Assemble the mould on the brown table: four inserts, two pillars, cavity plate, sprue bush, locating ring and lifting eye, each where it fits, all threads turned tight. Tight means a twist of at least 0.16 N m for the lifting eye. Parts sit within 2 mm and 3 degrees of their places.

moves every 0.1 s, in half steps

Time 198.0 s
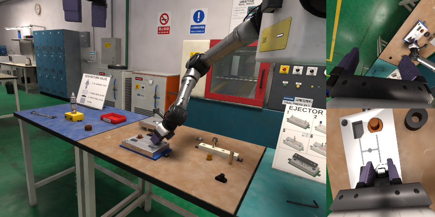C514 R496597477452581533557500582031e546506517 L452482385497600505524496597094e491437310

R500496502
R502478500500502500500
R510464499496506498506
R541468495491524493500
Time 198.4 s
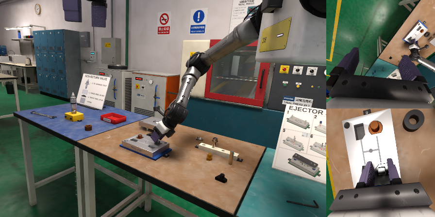C514 R497594477453581533558500581031e546505519 L452482385497600505524496597094e491437310

R574484490483540488500e522498517
R594500485480550486500
R596506485478554483500
R596508485478554485500
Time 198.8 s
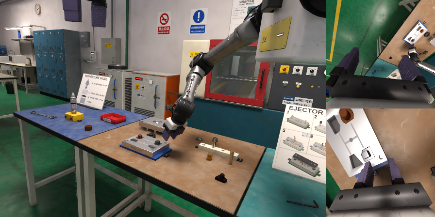C514 R514592475472590534581503558037e552506522 L452482385497600505524496597094e491437310

R597508483477552487500
R599508481477554489500
R597508483475554491500
R593508483475552493500e556506523
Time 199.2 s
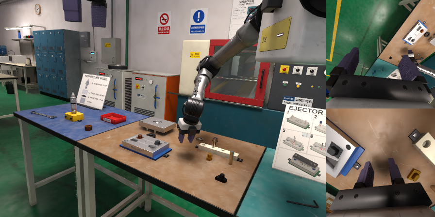C514 R533593471491596526597503523037e563509526 L452482385497600505524496597094e491437310

R593508481472552495500e558502523
R593508479474552499500e564500524
R591506480474552499500
R580506483476546499500
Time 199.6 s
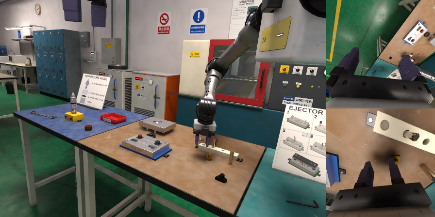C514 R553595467499600509599502485037e576509531 L452482385497600505524496597094e491437310

R562504487480536500500
R535502492490520501500
R512500497496508500500
hold
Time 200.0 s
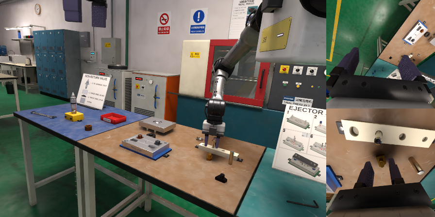C514 R561595465500600500595500468037e583509533 L452482385497600505524496597094e491437310

hold
R497526490500496500488
R492548479500492500500
R491554473500490500500
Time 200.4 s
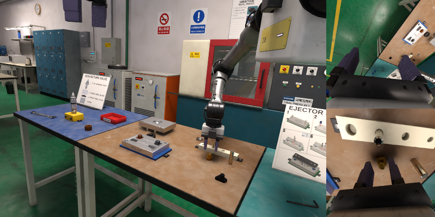C514 R560600463500600500596500470037e582512530 L452482385497600505524496597094e491437310

R492542481502492500500
R497524490
R500508496500498500500
hold
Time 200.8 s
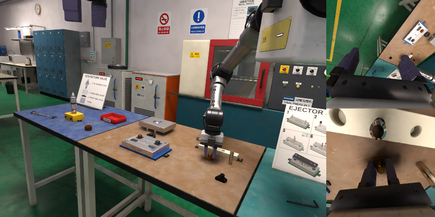C514 R559606460500600500597500474025e580516526 L452482385497600505524496597094e491437310

R500500502
hold
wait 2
R500500500500500500475
hold
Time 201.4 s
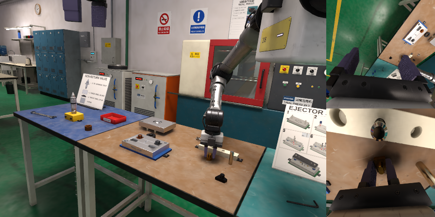C514 R559606461500600500597500474025e580516527 L452482385497600505524496597094e491437310

hold
hold
hold
hold
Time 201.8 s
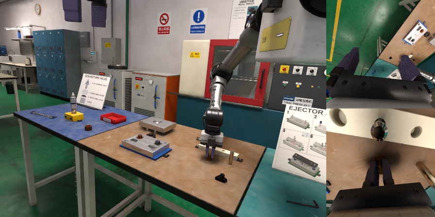C514 R559606461500600500597500474012e580516527 L452482385497600505524496597094e491437310

hold
hold
R500480500
R500458500
R498440502
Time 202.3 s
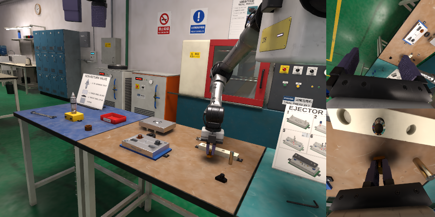C514 R559601461500600500597500474012e580515528 L452482385497600505524496597094e491437310

R492432503500498500500
R469430506500488500500
R442436513500478500500e464460518
R409460522500466500500
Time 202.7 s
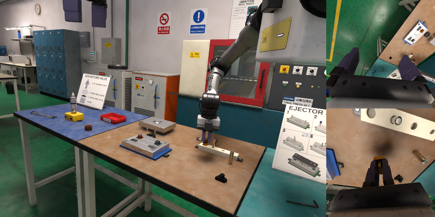C514 R551587462500600500599500485012e577508532 L452482385497600505524496597094e491437310

R388482527500456500500
R376496530500452500500
R374500530500452500500
R374500530500452500500
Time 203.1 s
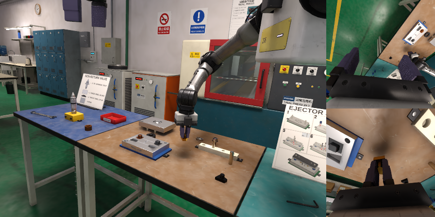C514 R526587469501600500598500519012e564502531 L452482385497600505524496597094e491437310

R376498530500452500500
R378498530500450502500
R378498530500450502500e433480470
R376498530502452502500
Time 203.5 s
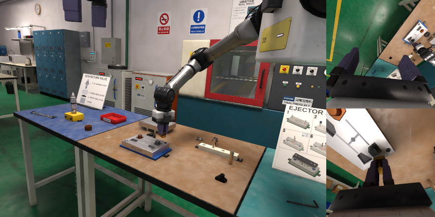C514 R501586475500600500586500551012e551499526 L452482385497600505524496597094e491437310

R376498530502452500500
R376500530500450500500
R382502529500452500500
R403516523500462502500
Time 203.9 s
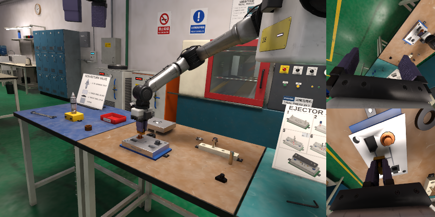C514 R476587481501600500564500577012e538498516 L452482385497600505524496597094e491437310

R434534516502474502500
R469544508502486502500
R490540503500494500500
R500524500500498500500
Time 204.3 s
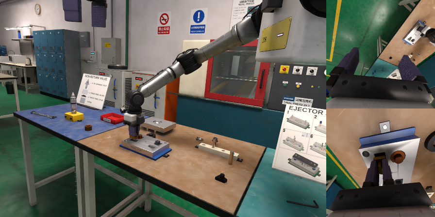C514 R469594482500600500557500582012e533502507 L452482385497600505524496597094e491437310

hold
R502500500
hold
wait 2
R502502500
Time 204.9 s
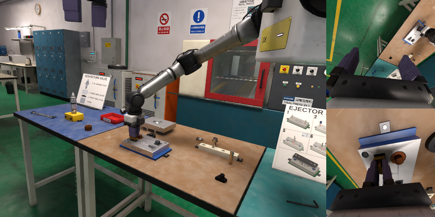C514 R469595482500600500557500582012e533503507 L452482385497600505524496597094e491437310

R502506500
R502510500
R500510500
R500510500
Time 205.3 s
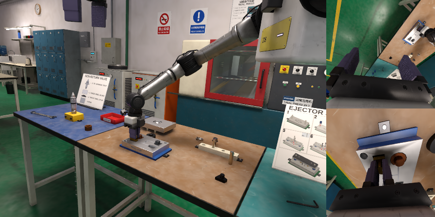C514 R470597482500600500557500582012e533504506 L452482385497600505524496597094e491437310

R500510500
R500512500
R502514500
R502512500
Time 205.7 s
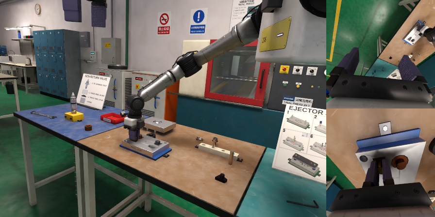C514 R469599482500600500557500582012e533506504 L452482385497600505524496597094e491437310

R502510500
hold
hold
R504502500500500500513
hold
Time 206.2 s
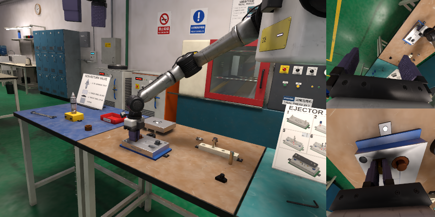C514 R469600482500600500557500582012e533506504 L451482385497600505524496597094e491437310

hold
hold
hold
hold
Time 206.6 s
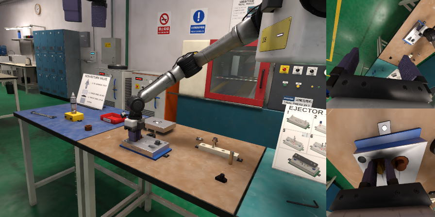C514 R470600482500600500557500582025e533506504 L452482385497600505524496597094e491437310

R498498500
R498484500
R502464496500498500515e497474522
R522454484502486504500
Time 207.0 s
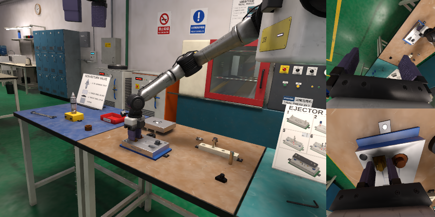C514 R470597482500600500557500582034e533504506 L452482385497600505524496597094e491437310

R550456470503470510500
R576474452502456514500
R587488442502448518500
R592498436502444518500
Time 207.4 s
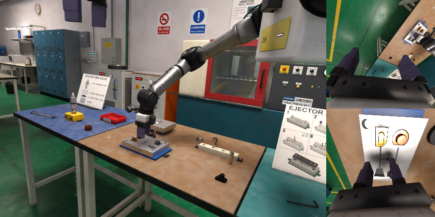C514 R483591473490599501531503595040e539499517 L452482385497600505524496597094e491437310

R594500436502442518500
R594502436500442518500
R594502436500444518500
R596500435498444518500
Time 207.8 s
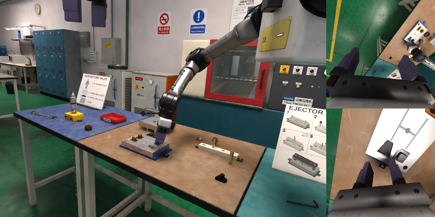C514 R502591460477597495491503600040e547500522 L452482385497600505524496597094e491437310

R596498433496442518500
R596500435494442517500
R596500435492444515500
R596500433488444515500
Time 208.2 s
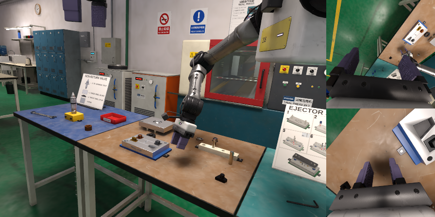C514 R522590447470593480451503587040e552504523 L452482385497600505524496597094e491437310

R597498431486444515500
R599498431484442512500
R598498433484444512500
R598498435484444512500
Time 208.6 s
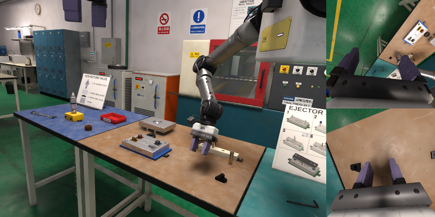C514 R543590433473587460420504560040e556509522 L452482385497600505524496597094e491437310

R600500433484444512500
R583508443489452511500
R566518455491462509500
R537516476493478505500
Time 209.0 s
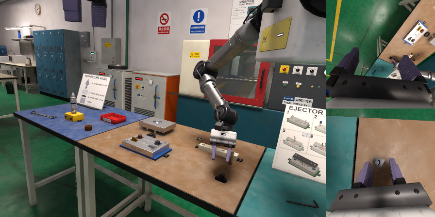C514 R560592421483582445404500530040e556515518 L452482385497600505524496597094e491437310

R517508492
R502502500
hold
hold
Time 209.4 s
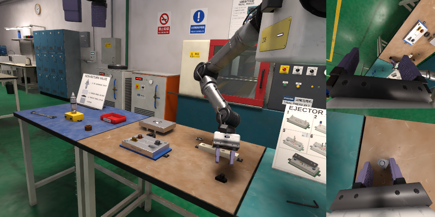C514 R562593420485581443403500526040e557516517 L452482385497600505524496597094e491437310

hold
R495524489500500500488
R492546479
R493552473
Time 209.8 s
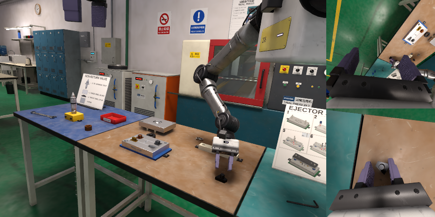C514 R561599417485580443403500526030e556519514 L452482385497600505524496597094e491437310

R496542481
R497524492
hold
hold
R500500500
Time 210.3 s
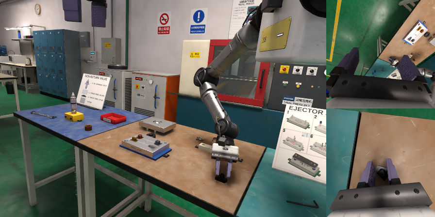C514 R561603415485581443403500526028e556523510 L452482385497600505524496597094e491437310

R500500500500500500472
hold
hold
hold
hold
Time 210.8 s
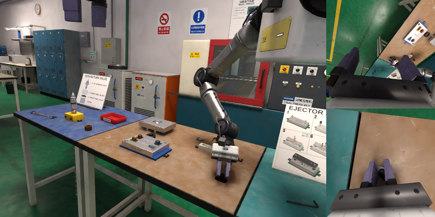C514 R561603415485580443403500526016e556523510 L452482385497600505524496597094e491437310

hold
hold
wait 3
R498478502500502500500
R491458507500510500500
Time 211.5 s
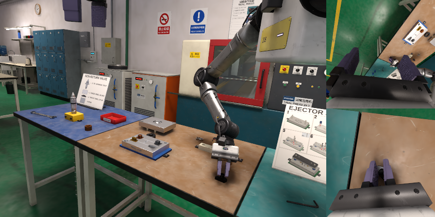C514 R561602415484580443404500526015e556522511 L452482385497600505524496597094e491437310

R469452521500530500500
R452462533500548500500
R445476538500560500500
R441488539500564500500
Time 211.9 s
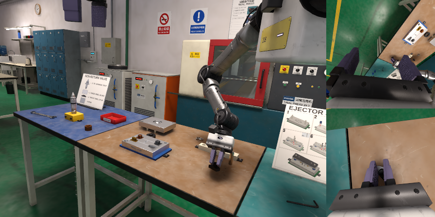C514 R552594421469581450416500554015e563520517 L452482385497600505524496597094e491437310

R441496541500564502500
R441498543500562502500
R443496544500562500500
R443496544502564500500
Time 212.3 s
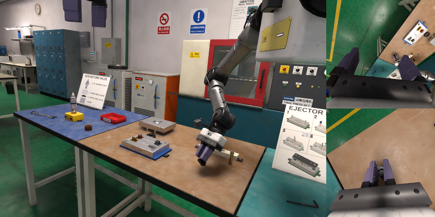C514 R540593429450581468447501585015e572523518 L452482385497600505524496597094e491437310

R443496544502564500500
R445496544500564500500
R445496544500564502500
R447496544500564502500
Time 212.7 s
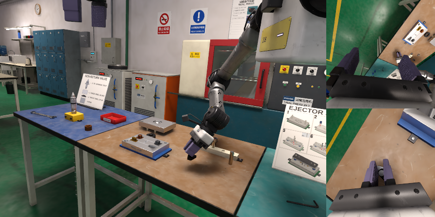C514 R529592439441581494490500600015e575526516 L452482385497600505524496597094e491437310

R447496542502562500500
R449496544502562500500e485518474
R447496544500562500500
R449496544500564500500
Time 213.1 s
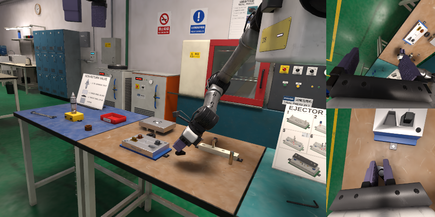C514 R518591448444580520534500594015e573530511 L452482385497600505524496597094e491437310

R451496543500564500500
R451496541500562500500
R451496541500562500500
R451494543502562500500
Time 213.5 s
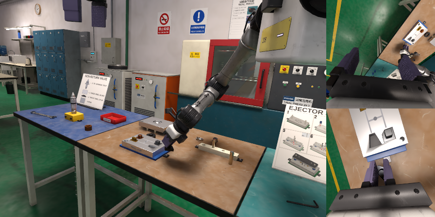C514 R507591457459581542572500569015e569534504 L452482385497600505524496597094e491437310

R453494541502562500500
R453494539500562500500
R453496539500562500500
R455496537500560500500
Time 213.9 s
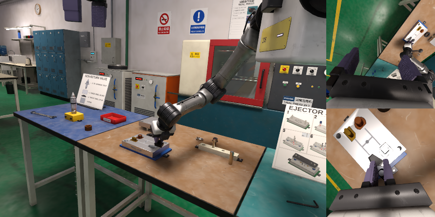C514 R498590465482581556595500531015e563536496 L452482385497600505524496597094e491437310

R464506530500548500500
R478514520500532500500
R489512509502516500500
hold
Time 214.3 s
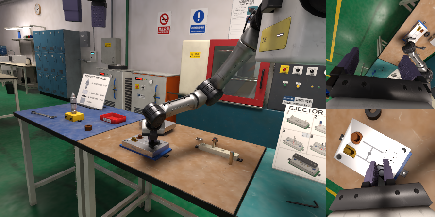C514 R492592470497580559600499506015e558537490 L452482385497600505524496597094e491437310

hold
hold
hold
R500504502498500502500
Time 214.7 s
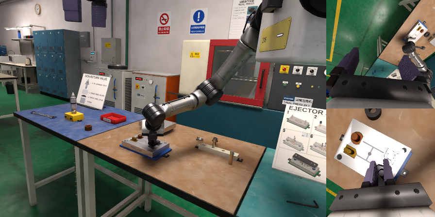C514 R492592470497580560600500506015e558537490 L452482385497600505524496597094e491437310

R500508502
R502512502
R500512500
R500512500
